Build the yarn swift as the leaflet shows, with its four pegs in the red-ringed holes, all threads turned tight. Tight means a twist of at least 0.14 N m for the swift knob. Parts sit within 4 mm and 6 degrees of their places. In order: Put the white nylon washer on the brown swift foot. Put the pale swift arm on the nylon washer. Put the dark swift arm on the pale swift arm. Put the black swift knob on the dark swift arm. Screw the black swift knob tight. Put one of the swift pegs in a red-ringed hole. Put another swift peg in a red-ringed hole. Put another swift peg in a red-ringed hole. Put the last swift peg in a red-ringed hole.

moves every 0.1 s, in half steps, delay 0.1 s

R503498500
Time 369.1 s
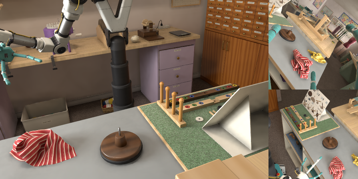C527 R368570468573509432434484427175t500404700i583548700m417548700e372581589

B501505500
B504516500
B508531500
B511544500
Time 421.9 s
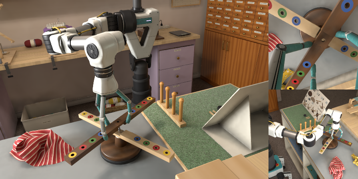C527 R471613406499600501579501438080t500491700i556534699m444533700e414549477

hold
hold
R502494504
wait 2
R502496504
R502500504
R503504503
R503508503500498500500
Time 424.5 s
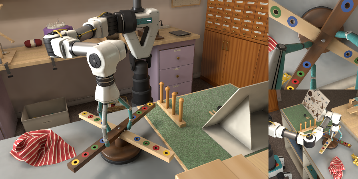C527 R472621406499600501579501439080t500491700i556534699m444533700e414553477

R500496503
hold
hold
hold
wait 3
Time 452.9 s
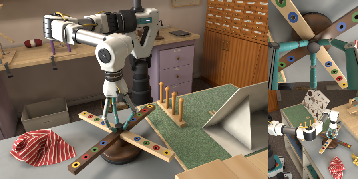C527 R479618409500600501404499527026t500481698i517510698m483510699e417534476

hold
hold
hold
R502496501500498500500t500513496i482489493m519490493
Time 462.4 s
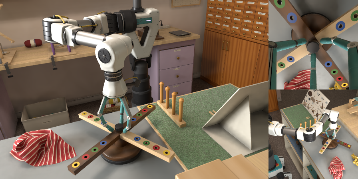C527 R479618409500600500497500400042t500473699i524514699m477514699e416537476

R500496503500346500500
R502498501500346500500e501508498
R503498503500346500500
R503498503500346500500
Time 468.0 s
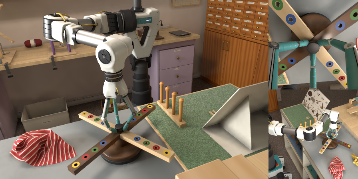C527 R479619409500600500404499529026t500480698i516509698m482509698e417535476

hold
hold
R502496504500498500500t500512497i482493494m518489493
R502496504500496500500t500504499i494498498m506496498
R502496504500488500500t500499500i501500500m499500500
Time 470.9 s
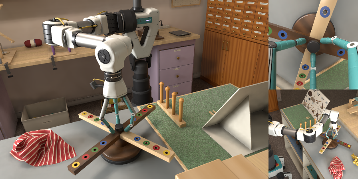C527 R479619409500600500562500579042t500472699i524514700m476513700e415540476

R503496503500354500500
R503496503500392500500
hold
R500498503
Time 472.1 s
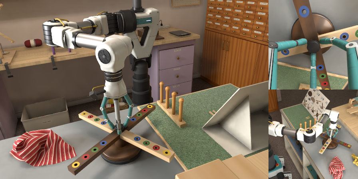C527 R479619409500600501488499599033t500477699i520512700m481511700e416541476

R502498501500560500500t500511496i484491494m516490494
R502498501499600502500t500521493i473485490m527484490e504498498
R502498501499632502500t500516495i478488492m523486491
R502496501499648502500m521485491e503494500
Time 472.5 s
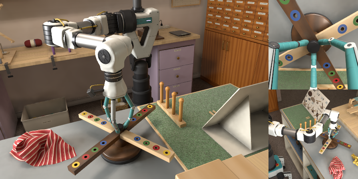C527 R479619409500600501523499597027t500481698i517510698m483511699e416541476

R500496503499654502500t500517495i476486491m523483490
R500496503499656502500t500518494i475486490m524483489e499496502
R500496503499656502500
R500496503500656500500m524482489e499496502
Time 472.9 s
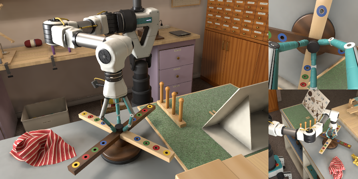C527 R479619409500600500588500548026t500481698i517510699m484511699e416540476

R500496503500656500500
R500496503500658500500e503492500
R500498503499658502500
R500496503499652502500
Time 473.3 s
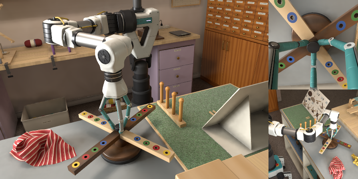C527 R479619409500600501590500456026t500481698i517510699m484511699e416538476

R500496503499624502500
R500496503500594500500e499498502
R500496503500570500500t500511497i482491494m516487494
R500496503500558500500
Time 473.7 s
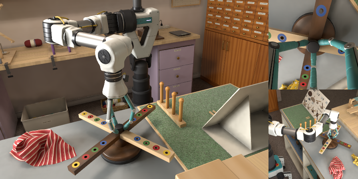C527 R479619409500600500549500413027t500480698i517510699m483511699e416538476

R500496503499554502500m516486494
R500498503499552502500
R500498503500552500500
R500498503500552500500t500514496i480489493m519486492e504496498
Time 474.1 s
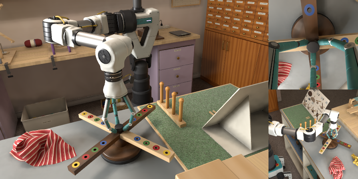C527 R479619409500600500522500402027t500480698i517510699m483510699e416538476

R500498503500552500500t500516495i479488492m520485491
R502496504500552500500t500517495i478487492m521484491
R501496506500552500500t500518494i477487491m523484490
R499496504500558500500
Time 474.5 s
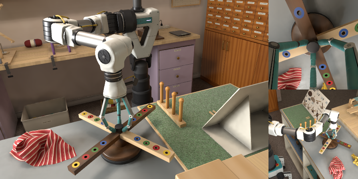C527 R479619409500600500497500400026t500480698i517509699m483510699e416537476

R502498504499584502500
R502498504499608502500t500518494i476486490m524482489e504496498
R502498504500608500500
R502496504500594500500t500512497i483490494m516487493
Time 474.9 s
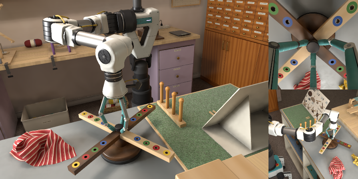C527 R479619409500600500446500416026t500480698i517509698m483510699e416537476

R502496504500578500500t500513496i482489493m517486492
R502496504500566500500t500515495i479489492m519484491
R502496504500552500500t500518494i476488490m521481490
R503496503500538500500t500519494i473489490m522480490
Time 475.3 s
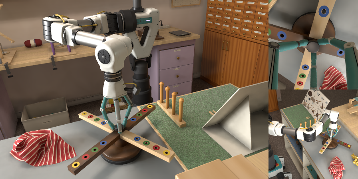C527 R478619409500600501418500443027t500480698i519507699m484511699e416537476

R503496503500528500500
R502496501500524500500i471490489m521481490e504496498
R502496501499522502500
R502496501499522502500
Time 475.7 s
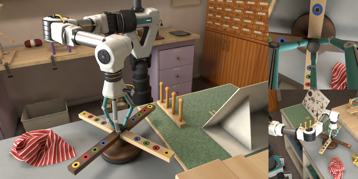C527 R478619410500600501411500455026t500480698i519507699m484510699e416536476

R502496501499522502500i471491490m520480490
R500498503500496500500
hold
Ri470492489
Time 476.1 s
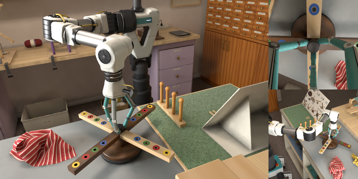C527 R478619410500600500409500459026t500480698i519508699m484510699e416536476

hold
hold
R500496503500508500500
R500496503500514500500
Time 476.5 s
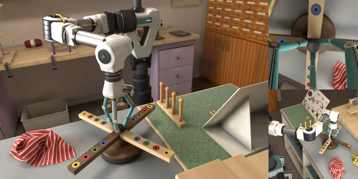C527 R478619410500600500410500456026t500480698i518508699m483509699e416536476

R500496503500518500500
R500496503500520500500
R500498503500520500500
R500498503500520500500
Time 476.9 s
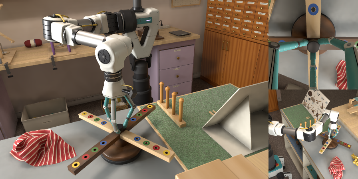C527 R478619410500600501407500464026t500480698i519508699m484509699e416536477

R502496501500516500500
R502496501500512500500
R502496501500510500500t501518494i469493489m521482490
R502496501499510502500
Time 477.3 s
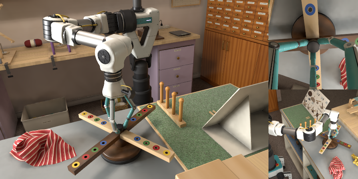C527 R479619410500600501404500471026t500480698i519507699m484509699e416536476

R500498503500498500500
hold
hold
hold
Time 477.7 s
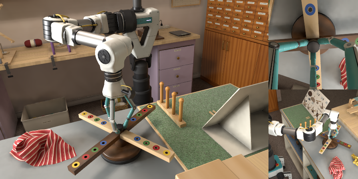C527 R479619410500600501405500470026t500480698i519508699m484509699e416536477

Rt501517495i468494489
Rt500509498i484497496m511491496
R500496503500504500500t500500499i500500501m500500501
Rt500499500i501500500m499500500
R502496501t500499500i501501500m498500500
R503484505t500499500i501502499m498501499
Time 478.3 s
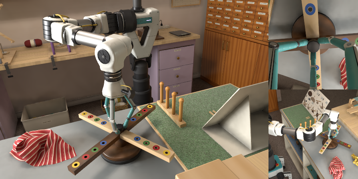C527 R478619410500600501404500471030t500478698i521508700m483510700e416536477

R506462508499498502500t500498500m498501500
R518448528490486500500t500490500i506506500m491505500
R534448559478466498500t500485501i511509500m487508501
R545460581467446496500t500482501i515511500m483510500
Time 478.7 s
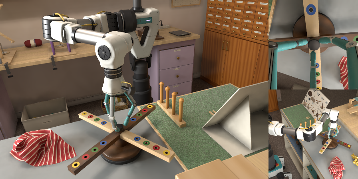C527 R479615410500600500405500469037t500474699i523511699m480511699e415535477

R545470587460428498500t500482500i516510500m483510500e428502547
R543480583456418503500t500488500i511507500m488507500e435504545
R541484576457410508500
R541488573459406515500
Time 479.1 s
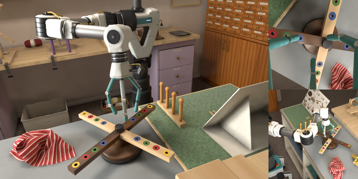C527 R486610421504598480421491440082t500452699i541523699m459523699e405534484

R541488570462400523500
R542488571470396530500
R544486570479394535500
R545486568489392538500e507478498
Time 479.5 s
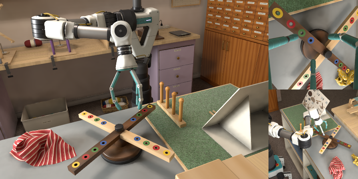C527 R492608431509592463464468412086t500450699i543525699m458524700e399536487

R546486567498392540500
R545486565502390541500
R545484565507390539500
R543484564508390538500
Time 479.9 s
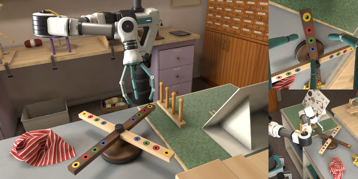C527 R499606442511593465526463411086t500450699i543525699m458524700e402532486

R543484564508390535500e534466484
R543488564510388532500
R543488561514388527500
R541488560516390521500
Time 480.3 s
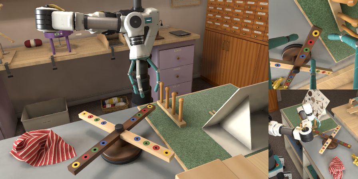C527 R506604452510596476578477442086t500450699i543525699m458524700e408527483

R541488557519392515500
R541490557521392507500e526494488
R539488556520394501500
R540490559521396494500
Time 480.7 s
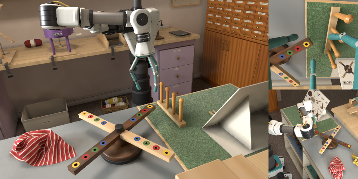C527 R513603463511599494599489503086t500450699i543525699m457524700e415524479

R542490563519400487500
R545494568517412483500
R548498571514430480500e510514490
R542504563510452485500e513512490
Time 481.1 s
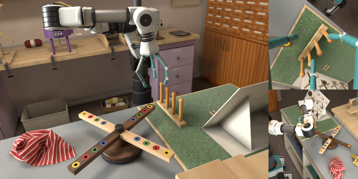C527 R520602474516598511584481551086t500450699i543525699m457524700e418527477

R530510548
R519512531504488495500
hold
hold
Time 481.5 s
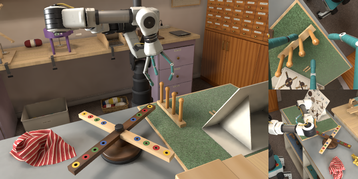C527 R525603482519597517574474563086t500450699i543525699m457524700e420528476

hold
hold
hold
R508528509t500506500i495497500m505497500
R514558514498500499500t500511500i490495500m510495500
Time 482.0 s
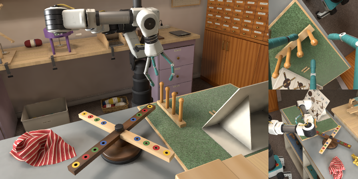C527 R525604482520596518573474563086t500451699i543525699m458524700e420528476

R514578517t500512500i489494500m511494500
R513578513t500512500i490494500m511494500
R508568509t500512500i490494500m510494500e504534493
R503560505t500512500i490494500m510494500e501526496
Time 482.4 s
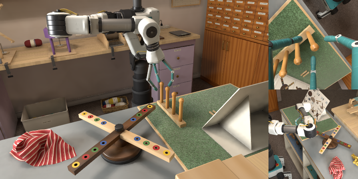C527 R527614484520597517573474563060t500464699i532519699m469518700e422533474

R502546504t500512500i490494500m511494500
R500532503t500512500i490494500m511494500
R502520504t500512500i490494500m511494500
Rt500505500i490495500m505497500
